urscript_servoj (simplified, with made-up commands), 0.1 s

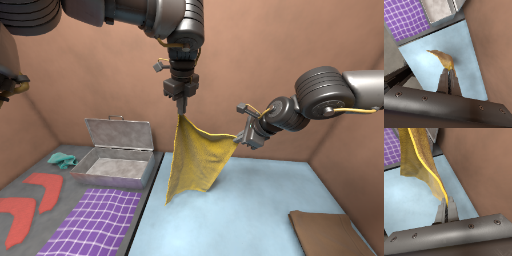R joints 121 33 -108 119 -54 -6 -80, 565 -122 1307, 49 35 -80, 87 -29 40, 3. L joints 143 -2 -133 80 -59 50 -138, 574 89 1413, 16 7 -98, 81 -58 9, 3. Torso joints 927. Base. Head 6 34. Camera 139 9 1641, 82 8 -57, 10 -100 0
right: servoj([2.1098, 0.5792, -1.8832, 2.0687, -0.9361, -0.1119, -1.4009])
right: rq_move(248)
left: servoj([2.4912, -0.0417, -2.3247, 1.3932, -1.0341, 0.8662, -2.4134])
left: rq_move(248)
set_torso([0.927])
set_base([0.000, 0.000, 0.0000])
set_head([0.0999, 0.6016])

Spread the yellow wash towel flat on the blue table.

right: servoj([2.1636, 0.5373, -1.8881, 2.0051, -1.0017, -0.0113, -1.4515])
right: rq_move(255)
left: servoj([2.5054, -0.0211, -2.3233, 1.4424, -0.9918, 0.8119, -2.4768])
left: rq_move(242)
set_base([0.000, 0.000, -0.0001])
